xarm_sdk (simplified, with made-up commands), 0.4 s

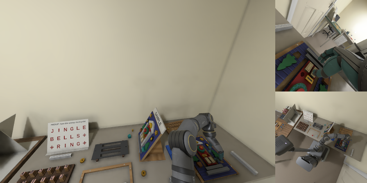R 308 -364 78, 1 -1 -100, -100 -1 -1, 33, tips 13 17 105, 20 63 105, 5 63 105. Base. Camera 31 142 642, 91 -15 -39, -17 -99 0
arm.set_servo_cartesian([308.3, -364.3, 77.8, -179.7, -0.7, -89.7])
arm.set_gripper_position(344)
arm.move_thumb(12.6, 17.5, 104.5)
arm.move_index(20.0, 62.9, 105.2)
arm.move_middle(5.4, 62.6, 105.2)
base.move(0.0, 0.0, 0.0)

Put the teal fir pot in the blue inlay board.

arm.set_servo_cartesian([312.7, -279.0, 164.2, -179.9, -0.8, -69.2])
arm.set_gripper_position(324)
arm.move_thumb(13.0, 17.3, 104.3)
arm.move_index(20.0, 60.8, 105.2)
arm.move_middle(5.4, 60.7, 104.9)
base.move(0.0, -0.2, 0.0)
